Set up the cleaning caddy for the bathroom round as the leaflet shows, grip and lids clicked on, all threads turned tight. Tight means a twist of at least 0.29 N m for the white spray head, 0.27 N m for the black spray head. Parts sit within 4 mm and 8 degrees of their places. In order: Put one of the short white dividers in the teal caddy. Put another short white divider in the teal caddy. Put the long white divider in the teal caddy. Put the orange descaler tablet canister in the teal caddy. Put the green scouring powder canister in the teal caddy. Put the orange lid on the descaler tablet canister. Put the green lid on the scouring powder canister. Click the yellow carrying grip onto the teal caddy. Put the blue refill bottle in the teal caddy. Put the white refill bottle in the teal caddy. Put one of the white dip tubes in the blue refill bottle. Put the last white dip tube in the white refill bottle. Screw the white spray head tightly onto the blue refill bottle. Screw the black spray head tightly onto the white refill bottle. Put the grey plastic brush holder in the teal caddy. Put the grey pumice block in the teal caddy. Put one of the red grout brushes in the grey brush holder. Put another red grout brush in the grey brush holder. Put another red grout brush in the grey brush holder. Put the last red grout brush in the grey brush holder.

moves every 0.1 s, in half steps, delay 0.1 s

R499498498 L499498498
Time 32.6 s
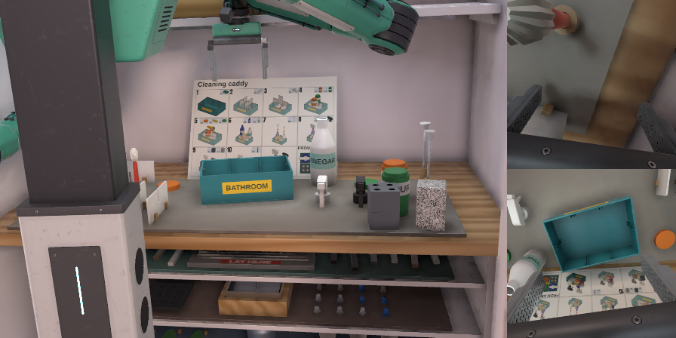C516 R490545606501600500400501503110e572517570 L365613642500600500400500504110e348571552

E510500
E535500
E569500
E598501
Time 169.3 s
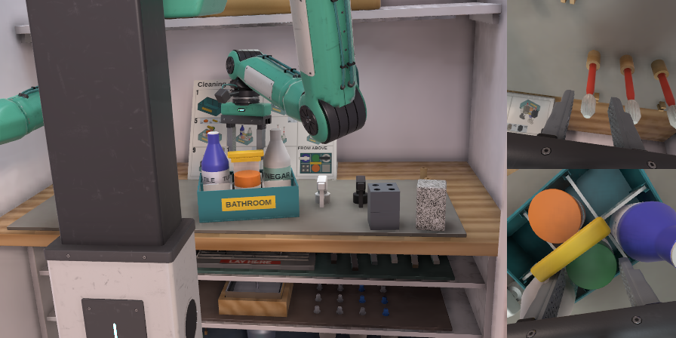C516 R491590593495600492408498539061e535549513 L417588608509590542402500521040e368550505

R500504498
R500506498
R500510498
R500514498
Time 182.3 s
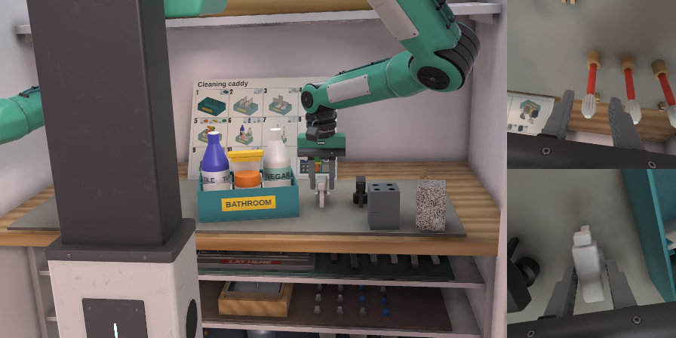C516 R536610590499600501401499513021e583527512 L417588608509590542402500521040e368550505

hold
R498482498
R498456498
R498426498500498500500
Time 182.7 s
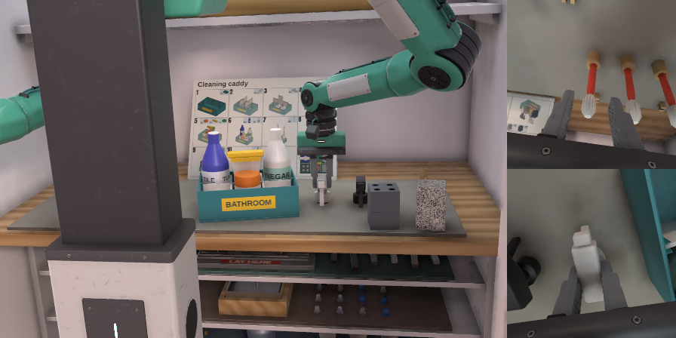C516 R536606590499600501401499513021e585526512 L417588608509590542402500521040e368550505

R498406498500496500500e531468507
R491400497498478500500
R479408497494446499500
R469418497491422497500
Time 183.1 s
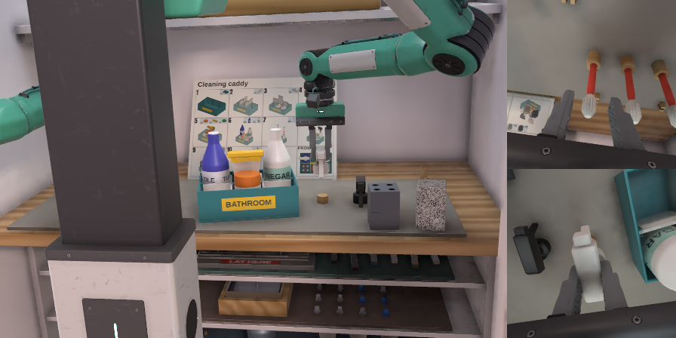C516 R534587590499600500400499495021e590519515 L417588608509590542402500521040e368550505

R465424495489414496500
R465426495491414495500
R465424495491412493500
R467426497493412493500
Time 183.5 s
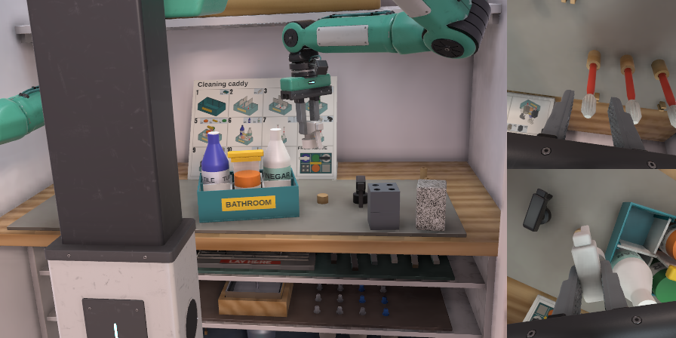C516 R526570589507600495428502431021e591513525 L417588608509590542402500521040e368550505

R465430497495412493500
R459442498497414490500
R451456497497416490500
R439470499498416490500
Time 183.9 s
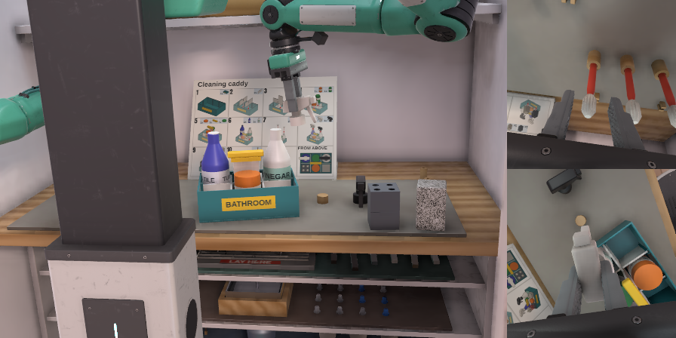C516 R519559589515599499474503403021e588507536 L417588608509590542402500521040e368550505

R431484500500416490500
R425492499503416491500
R423496500503416493500e461484552
R423498498505418493500
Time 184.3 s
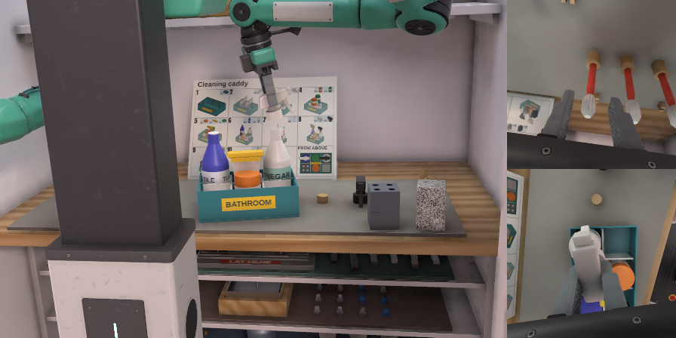C516 R504557589519598511534504406021e580504547 L417588608509590542402500521040e368550505

R421498500507416493500
R421498500507418495500
R421496500508418497500
R425498497508422497500
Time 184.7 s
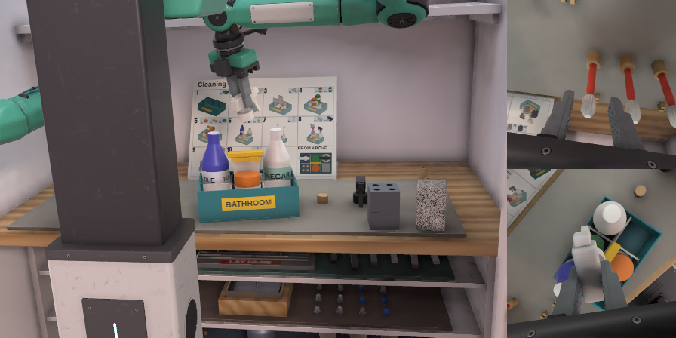C516 R486557589511596528586505449021e572501556 L417588608509590542402500521040e368550505

R429498497508426499500
R439502497506438499500
R453506497504452499500
R467508499504468501500
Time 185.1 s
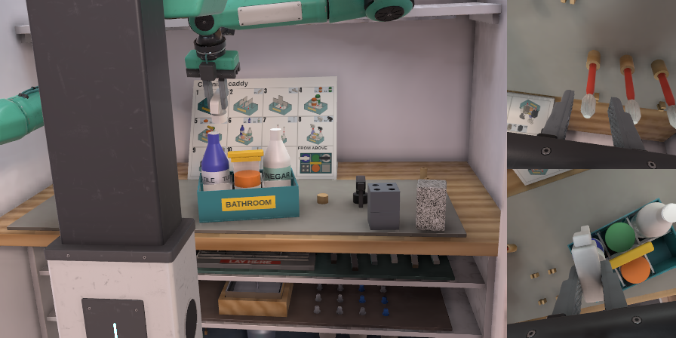C516 R475558589501594533599505485021e567498561 L417588608509590542402500521040e368550505

R486504498502486502500
hold
R501498496500500500500
hold
R502498498
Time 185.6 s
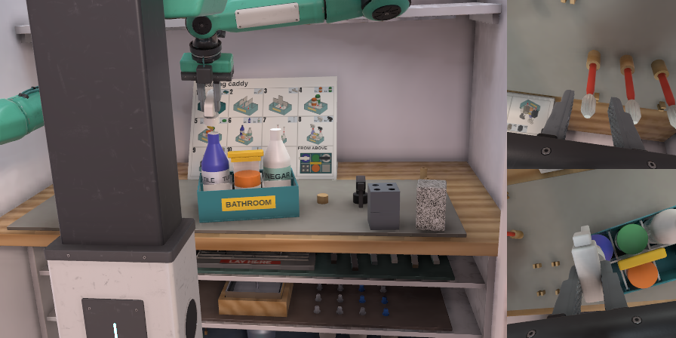C516 R473559589498594534599505491021e566498561 L417588608509590542402500521040e368550505

R502500498
R502514500
R502530500
R502534498
R500526498
